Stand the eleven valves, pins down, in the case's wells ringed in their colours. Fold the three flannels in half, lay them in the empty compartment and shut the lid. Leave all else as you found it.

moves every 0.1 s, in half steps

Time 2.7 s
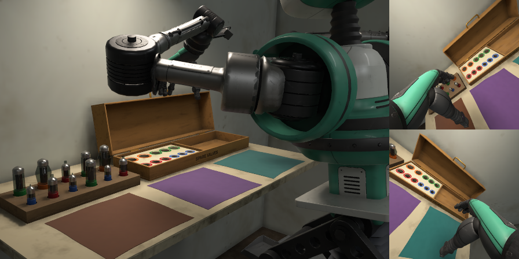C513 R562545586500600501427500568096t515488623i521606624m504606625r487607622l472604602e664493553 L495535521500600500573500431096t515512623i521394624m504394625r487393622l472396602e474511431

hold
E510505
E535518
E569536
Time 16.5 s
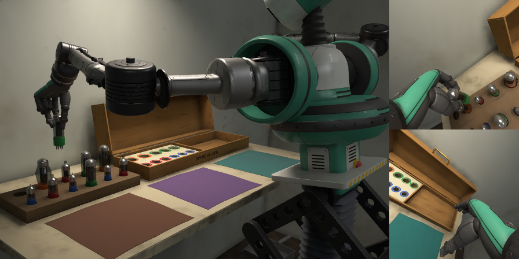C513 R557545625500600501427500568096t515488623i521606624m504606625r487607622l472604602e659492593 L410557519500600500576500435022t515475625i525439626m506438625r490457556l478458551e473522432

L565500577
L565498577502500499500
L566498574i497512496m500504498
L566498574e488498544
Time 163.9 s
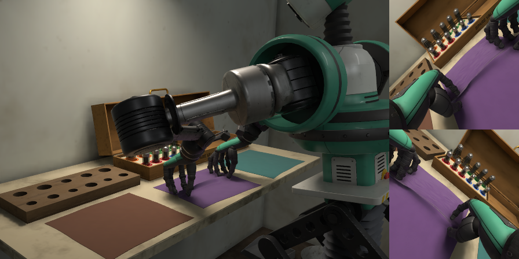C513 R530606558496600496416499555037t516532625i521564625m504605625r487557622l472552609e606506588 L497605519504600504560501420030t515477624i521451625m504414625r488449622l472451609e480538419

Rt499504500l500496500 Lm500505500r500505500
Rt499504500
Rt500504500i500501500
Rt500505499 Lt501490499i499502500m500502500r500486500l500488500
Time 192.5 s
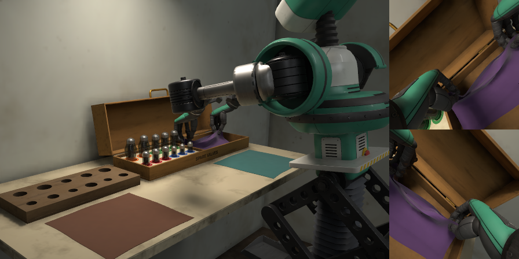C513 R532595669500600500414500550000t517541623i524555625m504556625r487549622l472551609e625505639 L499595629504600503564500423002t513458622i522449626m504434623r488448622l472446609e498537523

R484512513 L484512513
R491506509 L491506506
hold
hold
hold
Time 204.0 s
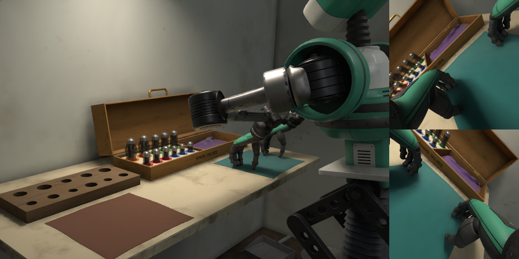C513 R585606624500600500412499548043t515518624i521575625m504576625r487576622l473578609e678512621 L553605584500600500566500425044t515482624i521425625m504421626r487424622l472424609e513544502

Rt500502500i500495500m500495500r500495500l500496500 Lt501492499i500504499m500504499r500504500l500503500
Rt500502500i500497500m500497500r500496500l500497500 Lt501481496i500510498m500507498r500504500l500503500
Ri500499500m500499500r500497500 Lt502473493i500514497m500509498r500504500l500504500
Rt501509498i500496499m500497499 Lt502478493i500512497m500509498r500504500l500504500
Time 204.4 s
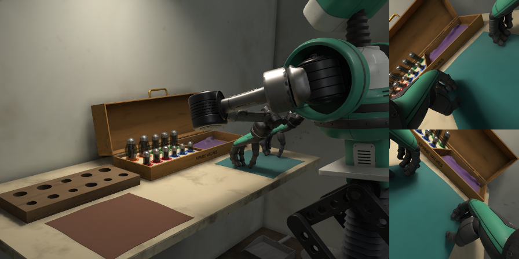C513 R585606624499600500412499548033t515522624i521570625m504570625r487570622l472572609e678512621 L553606584500600500566500425015t516463621i521436623m504429624r487430622l472428609e513544502

Rt500501500i500499500m500499500 Lt501489496i499508498m500507499r500506500l500506500
Rt500506499i500497500m500498500 L500498500t498521506i500490503m500498502r500499500l500499500
Rt499498501i500501501m500501501
Ri500501500m500501500
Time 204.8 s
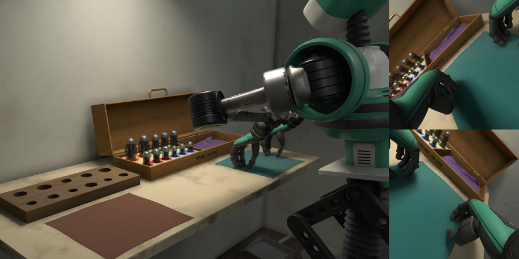C513 R585606624499600500412499548026t515527624i521568625m504568625r487570622l472572609e678512621 L553606583500600500566500425021t515469623i521434625m504433625r487431622l472429609e513544502

Rt500497501i500502500 Lt500506502i500498501m500498501r500499500l501500500
R500498500t500493500i500507500m500507500r500506500l500506500 L500498500t500507500i500493500m500493500r500495500l501495500
R500494500t500488500i500512500m500512500r500512500l501510500 L500496500t500513500i500486500m500486500r500489500l501491500
R500492500498500499500t500484500i500516500m500516500r500513500l500516500 L498494499t500518500i500482500m500482500r500485500l500485500
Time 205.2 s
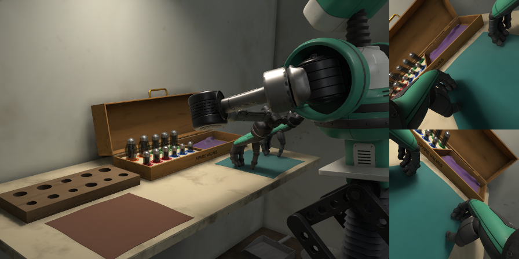C513 R585605624499600500412499548041t515519625i521576626m504576625r487576622l472578610e678512621 L553605584500600500566500425041t515480624i521425625m504425625r487425622l473424609e513544502

R501492498t500482500i500517500m500517500r500515500l500514499 L498492499t500518500i500484500m500484500r500483500l500487500
R501494498t500482500i500517500m500517500r500518500l500512497 L500492500t500517500i500485500m500485500r500483500l500487498
R500496500t500482499i500515500m500517500r500519500l500513494 Lt500516500i500485500m500485500r500486499l500488496
R500498500t500486498i500510499m500514499r500516500 Lt500515499i500486499m500485500r500488499l500489495
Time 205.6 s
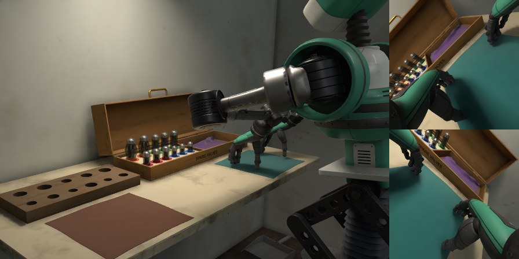C513 R585604624500600500412500548087t515496625i521598626m504598626r487598622l472596607e678511620 L553604583500600500566500425085t515503625i521403626m504404626r487404622l473406607e512543502

Ri500507498l500507496 L500498500r500492500l500492496
Rt500496499m500504500l499506497 Li500496499r500494500l499493496
Rl499506497 Lr500496500l499495497
hold
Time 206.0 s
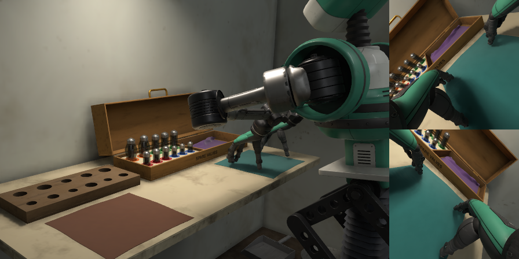C513 R585604624500600500412500548096t515487623i521601626m504606625r487607622l472603603e678511620 L553604584500600500566500425096t515512623i521394624m504394625r487395622l473398604e512543502

hold
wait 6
L501500498
L501502498
R500502500
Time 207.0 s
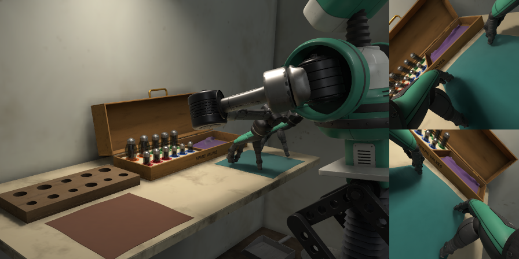C513 R585604624500600500412500548096t515487623i521601626m504606625r487607622l472605602e678511620 L553604583500600500566500425096t515512623i521394624m504394625r487394622l473399604e512543502

R500504500 L500504500
R500504500 L500504500
R500504500 L500504500
R500504500 L500504500
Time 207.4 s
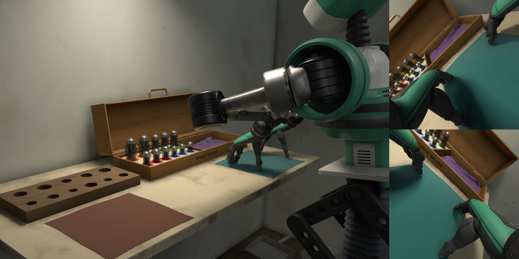C513 R585605624500600500412500548096t515487623i521601626m504606625r487607622l472605602e678511621 L553605583500600500566500425096t515512623i521394624m504394625r487394622l472398604e512544501

R500504500 L500504500
R500504500 L500504500
R501504498 L500504500
hold
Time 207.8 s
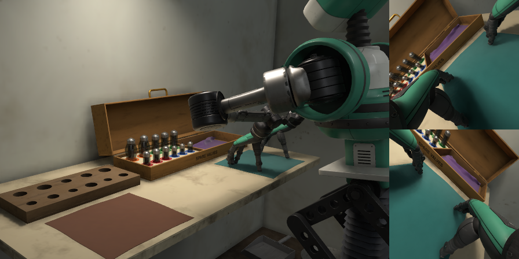C513 R585606624500600500412500548096t515487623i521601626m504607625r487607622l472605602e677512621 L553606584500600500566500425096t515512623i521394624m504394625r487394622l472398604e513544501

hold
Lm500499500
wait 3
Rm501499500
Lm500499500
hold
Rm500499500
hold
hold
R497502500t500504501i500499499m500495500r500495500l500497502 Lt500490501i500504501m500504500r500505500l500505502
Rt500510501i500493499m500490500r500490500l500493504 Lt500485501i500510501m500510500r500510500l500509504
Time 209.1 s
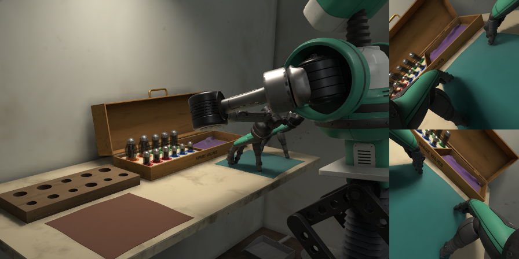C513 R585606624500600500412500548096t515488623i521600626m504605625r487606622l472604602e677512621 L553606584500600500566500425096t515510623i521396625m504394625r487395622l473400604e513544502

R500502500t500511501i500492499m500487500r500489500l501491505 Lt500484501i500512501m500512500r500512500l500511505
Rt500513500i500492499m500487500r500489500l501491504 L501502498t500486500i500509499m500513500r500512500l500511502
Rt500512500i500491499m500487500r500489500l501491503 Lt500487500i500510499m500513500r500512500l500505501
Rt500513500i500488500m500487500r500489500l500492502 Lt500492501i500511500m500513501r500512500l500504500
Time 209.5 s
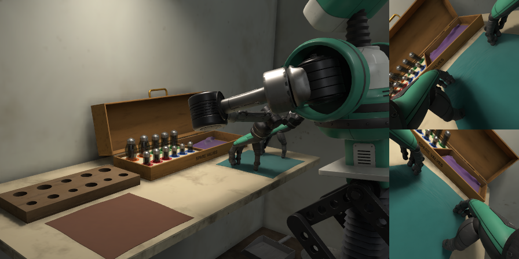C513 R584606624500600500412500548072t515504624i521590625m504593625r487591622l473592608e677512621 L553606584500600500566500425071t515493624i521410625m504406625r487411622l473415609e513544502

Rt500507500i500494500m500487500r500489500l500492501 Lt500492500i500506500m500513500r500505500l499503500
Rt500505500i500494500m500489500r500496500l500493500 Li500506500m500512500r500505500
Rt500504500m500495500r500496500 Lt500496500i500504500m500505500
Rm499495500 Lt500496500m500505500
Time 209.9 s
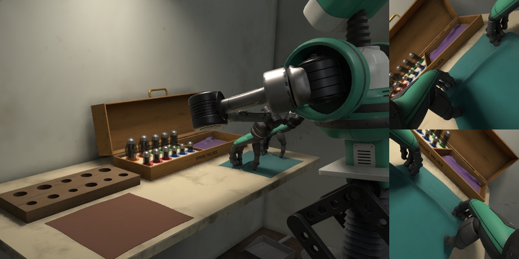C513 R584606624500600500412500548055t515512624i521580625m505584625r487582622l473582609e677512621 L553605584500600500566500425057t515489624i521419625m504416625r487419622l472418610e513544502

Rt500503500i500498500m500499500r500496500l500497500 Lt501495500i500502500m500502500r500504500l500503500
Rt501514499i500493500m500495500r500496500l500496500 Lt501484498i500507499m500505499
Rt502523496i500488498m500492499r500496500 Lt502474496i500512499m500508499
Ri500489498m500491499r500496500l500497500 Li500511499m500509499r500503500l500503500
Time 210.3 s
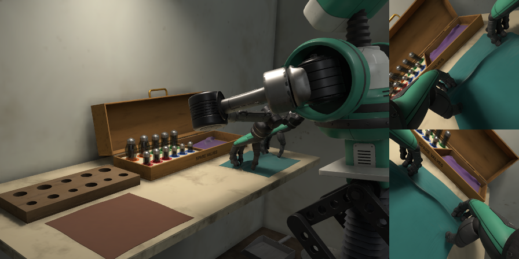C513 R584606624500600500412500548038t516525623i521573625m504583625r487577622l473578609e677512621 L553606583500600500566500425039t515476623i521426625m504419625r487423622l472421610e513544502

Rt500508498i500493499m500491499r500494500l500494500 Lt501489498i500507499m500508500r500506500l500506500
Rt499482503i500511502m499499501r500504500l500504500 Lt499517503i500493501m500502501r500499500l501499500
Rl500505500 Lt498522503i500487501m499498501r500495500l501495500
Li500490501
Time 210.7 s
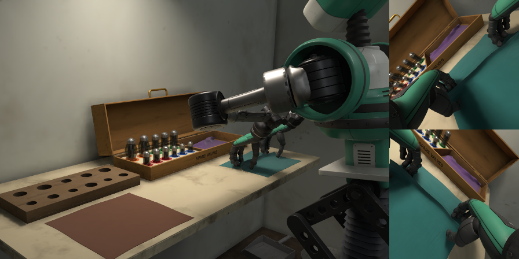C513 R584606624500600500412500548042t516520624i521575625m504579625r487578622l473580609e677512621 L553605584500600500566500425041t515478624i521424625m504422625r487423622l473421610e513544502

Ri500505500m500501501l500502500 Li500495500
Lt500505500
Ri500502500
Rm499501501 Lt501503501m500499501
Ri500499500
Rt500503500i500497500m500498501r500497500l500496500 Lt500498500i500502500m500502500r500503500l500501500
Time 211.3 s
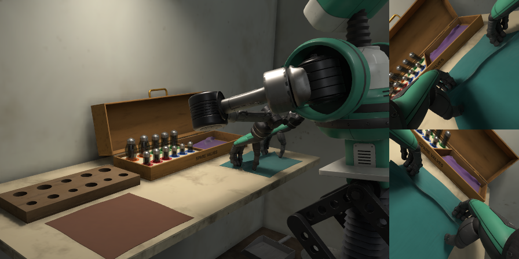C513 R584606624500600500412500548050t515515624i521580625m504579625r487580622l473582609e677512621 L553605584500600500566500425051t515486624i521420625m504421625r487420622l473419610e513544502

Rt500505500i500495500m500495500r500495500l500494500 Lt500495500i500505500m500505500r500505500l500503500
Ri500495500r500494500l500494500 Lr500505500
R502502501t499504500i500495500m500494500r500494499l500494500 Lt500495500i500505500m500505500r500505500l500503500
Rt499504500i500495500m500498500r500494499l500494500 Lt500495500i500505500m500501500r500505500l500503500
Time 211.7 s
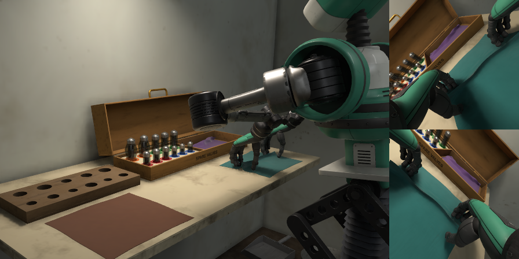C513 R584606624500600500412500548041t515520624i521574625m504577626r487573622l472575609e677512621 L553605584500600500566500425045t515483625i521425625m504422626r487426622l473422610e513544502

Rt500504500i500495500m500499500r500494500l500495500 Li500505500r500505500l500503500
Rt500504500i500495500l500495500 Lt500495500i500504500r500505500l500503500
Rt500504500i500495500r500495500l500495500 Lt500495500i500504500m500501500r500505500l500503500
Rt500504500i500495500r500495500l500495500 Lt500494500i500504500r500505500l500504500
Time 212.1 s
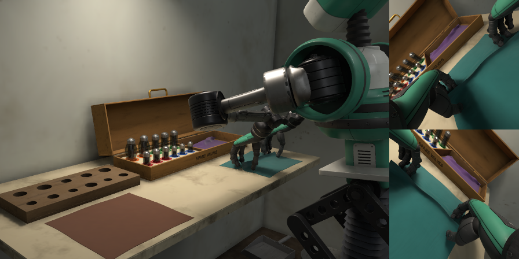C513 R584606624500600500412500548034t515524625i521568625m504578626r487567622l472568609e677512621 L553605583500600500566500425041t515482625i521431625m504421626r487432622l473426610e513544502

Rt500505500i500495500m500499500r500495500l500495500 Lt500493500i500505500m500501500r500505500l500504500
Rt500505500i500495500r500495500l500495500 Lt500496499i500505500r500505500l500504500
Rt500505500i500494500r500495500l500495500 Lt500498499i500505500r500505500l500505500
Rt500505500i500494500r500495500l500495500 Li500505500r500505500l500505500
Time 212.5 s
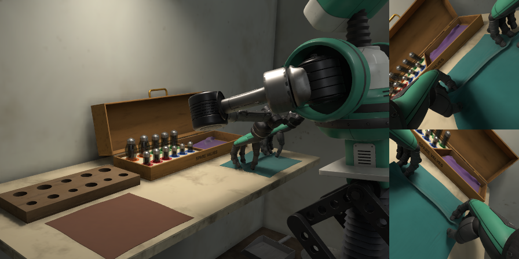C513 R584606624500600500412500548026t515529625i521562626m505578626r487560622l472561609e677512621 L553605583500600500566500425036t515479625i521436625m504421625r487439622l473431610e513544502

Rt500505500i500494500r500495500l500495500 Li500505500r500505500l500506500
Rt500506500i500493500r500494500l500495500 Li500506500r500505500l500506500
Rt500507499i500492499r500494500l500495500 Li500507500r500506500l500506500
Rt500507500i500494499r500494500l501495500 Lt501494499i500505498m500502499r500494500l500498500
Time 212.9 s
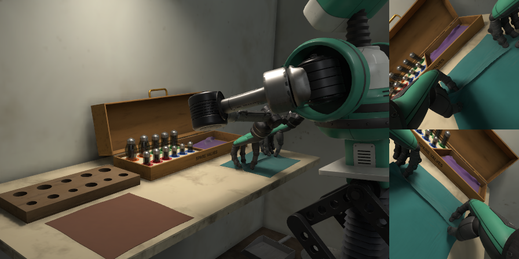C513 R584606624500600500412500548017t515535625i521557627m505577626r487553622l472555609e677512621 L553605584500600501566501425034t515479624i521439627m504422626r487445622l472439610e513544501

Rt500506500i500497499r500494500l501495500 Lt501483497i500510496m500506499l500497500
Rt500505500l500495500 Lt500498500i500504499m500502500r500503500l500504500
Rt500509499l500497500 Lt500498501i500499500m500504500r500505500
Lt499501501i500496501r500506500l500507499
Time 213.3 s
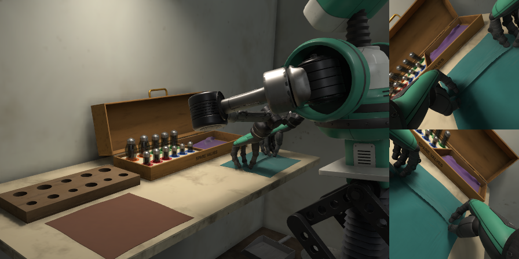C513 R585606624500600500412500548013t515539626i521557626m505577626r487548622l472549609e677512621 L553606584500600500566500425022t515472624i521444625m504424625r487445622l472441610e513544501

Rt500507499i500496499r500501500l500501500 Lt500497501r500506499l500507499
Rt501513495i499490497m500496499r500511500l500512500 Lt500496500m500505500r500506500
Rt502521490i499485494m500493498 Lt500495500r500506500l501505500
Rt503526486i498482492m500491498 Lt500495500m500504500l501504500
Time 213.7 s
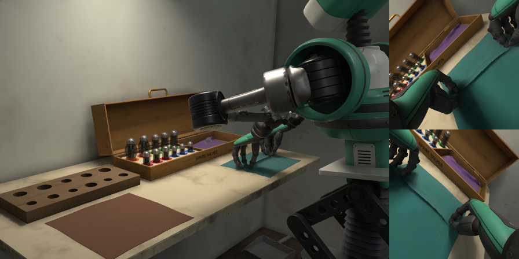C513 R584606624500600500412500548002t515547624i521555626m505575625r487553622l472555609e677512621 L553605583500600500566500425020t515470624i521442625m504428625r487450622l472448609e513544501

Rt504522488 Lt500494500m500505500
Rt506519490 Lt500498499m500505500
Ri503482493l500499500 Lt500499499m500505500
Rt507495504i505494500m499499502r500494500l500495500 Lm500505500
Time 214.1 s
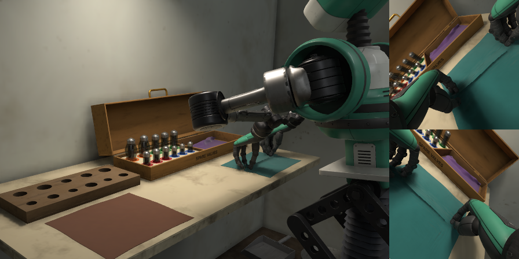C513 R585606624500600500412500548000t508552621i516555626m505567624r487558622l472561609e677512621 L553605583500600500566500425016t515468624i521442625m504434625r487453622l473451609e513544501

Rm499498502 Lm500505500
Ri504493498m500497501r500494499l500495500 Lm500505500
Rm500495500r500494499l501495500 Lt500495499i500501499m500501499r500492500l499496501
Rm500495500r500494500l501495500 Lt501484496i500507498m500504499r500491500l500491500
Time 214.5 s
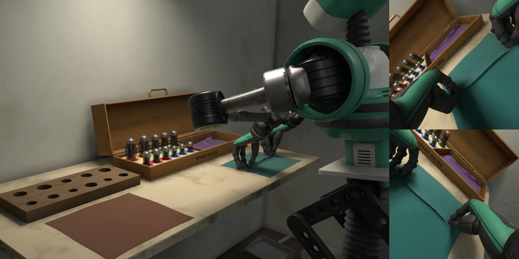C513 R585606624500600500412500548000t512547624i522552626m504564625r487551621l472554609e677512621 L553605584500600500566500425013t515467624i521442625m504436625r487451622l472450609e513544502

Rm500495500l500495500 Lt503476491i499512496m500506498
Rm500494500 Lt503477489i499512495m500508497
Rl500498500 Lt503480490i499513495m500507497r500501500l500499500
Rt504509497i499495498m500497498r500504500l500503500 Lt503480491l500501500
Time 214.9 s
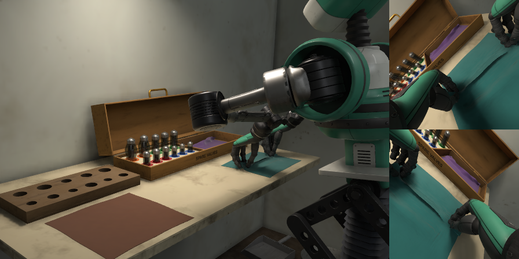C513 R584606624500600500412500548000t512546625i522552626m504561626r487547622l472549609e677512621 L553606584500600500566500425000t515457622i521444624m504440624r487444622l473442609e513544502

Rt505519493i498489496m501495497r500503500l500503500
Rt506528487i498484493m501493496l500502500 Li499514495l500501500
Rt506526487i498483492 Lt503480491m500505499r500501500l500501500
Ri496485493 Li499515494
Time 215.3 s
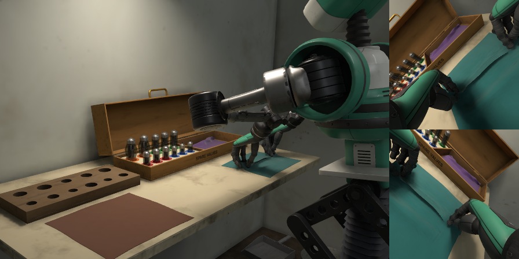C513 R585606624500600500412500548000t513556621i523546624m504560624r487550622l472552609e677512621 L553606584500600500566500425000t515457622i520444625m504441624r487446622l472444609e513544501

Ri496490495 Lt503479490m500506498l500501500
Ri499489495 Li500516494r500501500
hold
R500500500 L500500500500500500500l500501500
hold
Lr501501500
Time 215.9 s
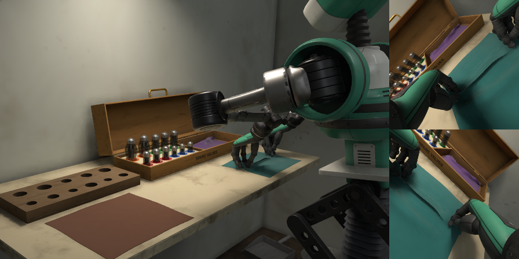C513 R585606624500600500412500548000t512556621i521547624m504561625r487550622l472552609e677512621 L553605584500600500566500425000t516457622i523444625m504442624r488447622l472445609e513544501

Lt502478490
hold
R500498500t506517492i499490496m500493498r500502500l500501500
R500496500t505498500i500504501m500503500r499512502l498511502 Lm501505498
R501492498t502469505i500525503m500516501r499523502l500520503 Ll500501500
R501490498t502454504i500537501m500522500r499531500l500527501 Li497516493
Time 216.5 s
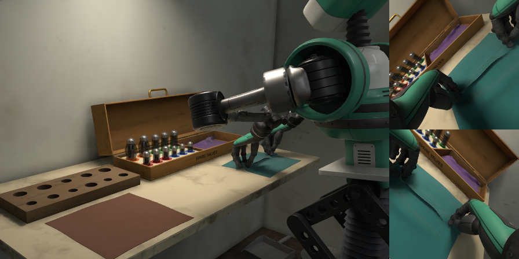C513 R585605624500600500412500548000t511553621i522551625m504566625r486562624l470563612e678512621 L553605584500600500566500425000t516457623i523444625m504442624r488447622l472446609e513544501

R501488498t502460504i501531502m501518500r501521498l501524498 Lm500506498
R500488500t502475499i499518499m500511500l501515497
R500490500i499507499r501507499l501509498
R500492500m500502500l501504499 Lr500501499
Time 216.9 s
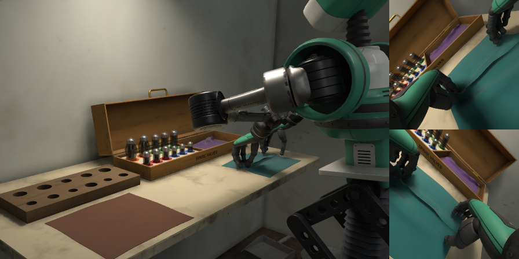C513 R585603624500600500412500548061t515510625i521585626m504586626r487584622l472587610e679511620 L553605584500600500566500425000t515457622i520443625m504442624r488447622l472446609e513544502

Li500517494
R500498500r500501500
hold
Lt503477489i499517493
Lr500501500l500501500
hold
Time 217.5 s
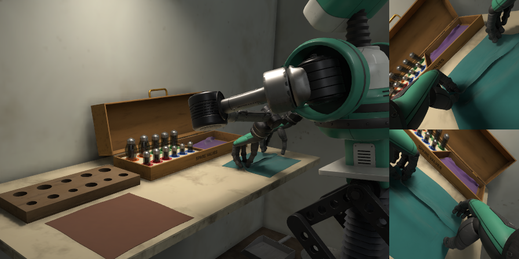C513 R585602624500600500412500548064t515508624i521587626m504586625r487587622l472589609e679511620 L553605584500600500566500425000t516457623i522444626m504443624r488449621l472447609e513544502

Lm500506498
hold
Li498517493
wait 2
R500502500t500504500i500497500m500496500r500496500l500496500
R500506500502504501500t500505500i500496500m500495500r500495500l500495500
R498510499i500496500m500496500
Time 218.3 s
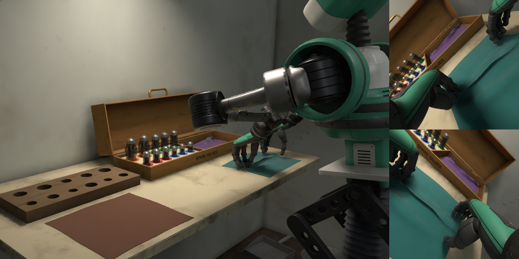C513 R585603624500600500413499549057t515511625i521583626m504582626r487583622l473584609e679511620 L553605584500600500566500425000t516457623i523444626m504443625r488449621l472447609e513544502

R500510497502506501500i500499500m500499500
R501510498502506501500t500508499i500496499m500498499
R500510500500506503500t500501500i500499500m500499500e495500504
R500510500500504503500t500498500m500501500e489496505
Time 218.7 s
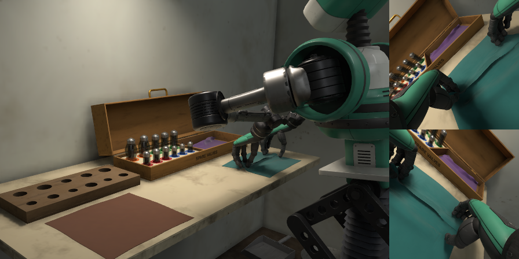C513 R585606624498600501415498553050t515515624i521581625m504581625r487582622l472584609e678512621 L553605584500600500566500425000t516457623i523444626m504443625r488449621l472447609e513544502

R500508500502504501500t500496500m500501500e488494504
Rt500498500
R501504498t500498500
hold
hold
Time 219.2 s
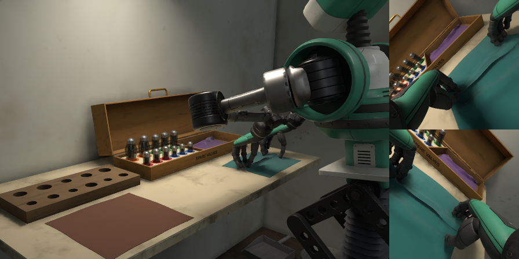C513 R584606624498600502416497554053t514514624i521582626m504581625r487582622l472584609e676511621 L553605584500600500566500425000t516457623i523444626m504443625r488449621l472447609e513544502

Rt501491501i500505500m500505501r500505500l500505500 L501504498502500501500t502481491i497513494m501503498r499498501l500497501
Rt501484500i500510500m500511500r500511500l500508499 L501504498505500503500t500501499i498497499m500492500r499490501l498488502
Rt502475499i500515500m500515500r500515500l500510497 L501504498t499524502i499481500m500483501r499473501l499474501
Rt502470496i500515500m500517500r500515500l500512495 Lt500533502i500477500m500480501r500470500l501472499
